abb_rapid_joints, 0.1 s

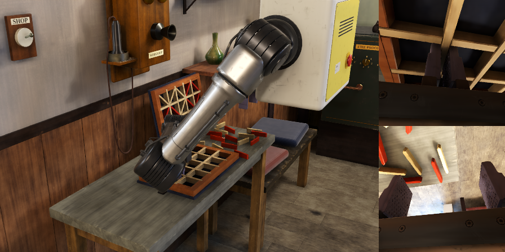R joints -5 60 -5 111 58 -92 20, 371 -470 133, 0 0 -100, 0 -100 0, 94. L joints 32 26 -69 104 39 -92 68, 381 76 27, 0 -1 -100, 1 -100 1, 8. Torso joints 346. Camera -315 1119 668, 49 -80 -35, -85 -53 -1
T_ROB_R: MoveAbsJ [-4.7,59.9,-4.7,110.7,58.5,-91.9,20.1], vmax, fine, tool0;
T_ROB_R: g_MoveTo 94.0;
T_ROB_L: MoveAbsJ [32.4,25.6,-69.3,103.7,39.3,-91.5,67.6], vmax, fine, tool0;
T_ROB_L: g_MoveTo 7.8;
Set_torso [345.7];

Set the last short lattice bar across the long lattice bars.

T_ROB_L: MoveAbsJ [32.3,25.6,-69.3,103.6,39.2,-91.4,67.6], vmax, fine, tool0;
T_ROB_L: g_MoveTo 31.8;
